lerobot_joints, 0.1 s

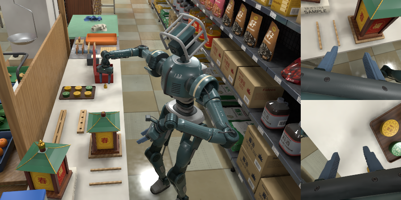R joints 111 116 -108 105 -93 86 -49, 260 -569 142, 14 8 -99, 63 -78 2, 54. L joints 48 63 -41 117 -93 63 -12, 477 189 228, 40 -58 -71, -82 -57 0, 58. Torso joints 457. Base. Camera 1118 1023 1154, -53 -64 -55, -79 62 4
{"right_j1.pos": 111.1, "right_j2.pos": 116.2, "right_j3.pos": -108.1, "right_j4.pos": 105.2, "right_j5.pos": -92.6, "right_j6.pos": 86.5, "right_j7.pos": -48.9, "right_grip.pos": 49, "left_j1.pos": 48.3, "left_j2.pos": 62.8, "left_j3.pos": -41.1, "left_j4.pos": 116.9, "left_j5.pos": -93.0, "left_j6.pos": 62.7, "left_j7.pos": -11.8, "left_grip.pos": 52, "t1.pos": 456.7, "forward.pos": 0.0, "left.pos": 0.0, "turn_left.pos": 0.0}

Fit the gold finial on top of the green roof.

{"right_j1.pos": 109.8, "right_j2.pos": 116.4, "right_j3.pos": -108.4, "right_j4.pos": 97.3, "right_j5.pos": -94.4, "right_j6.pos": 86.6, "right_j7.pos": -58.7, "right_grip.pos": 49, "left_j1.pos": 48.3, "left_j2.pos": 62.8, "left_j3.pos": -41.2, "left_j4.pos": 116.9, "left_j5.pos": -93.1, "left_j6.pos": 62.6, "left_j7.pos": -11.8, "left_grip.pos": 52, "t1.pos": 458.0, "forward.pos": 0.0, "left.pos": 0.1, "turn_left.pos": 0.0}
